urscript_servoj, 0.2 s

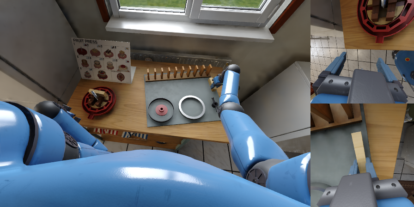R joints 16 44 44 6 -77 -30, 696 -371 38, 21 4 -98, 22 -98 1, 23. L joints 55 -3 137 0 -110 -70, 287 512 168, 23 33 -92, -21 -90 -38, 94. Torso joints 658. Base. Camera 94 8 785, 47 6 -88, 12 -99 0
servoj([0.2805, 0.7595, 0.7758, 0.0976, -1.3455, -0.5149]) # right
rq_move(193) # right
servoj([0.9605, -0.0545, 2.3953, -0.0016, -1.9257, -1.2227]) # left
rq_move(0) # left
set_torso([0.658])
set_base([0.000, 0.000, 0.0000])

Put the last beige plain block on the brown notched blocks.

servoj([0.2802, 0.7541, 0.8047, 0.0967, -1.3684, -0.5122]) # right
rq_move(255) # right
servoj([0.9614, -0.0546, 2.3954, -0.0009, -1.9257, -1.2232]) # left
set_base([0.000, 0.000, 0.0003])
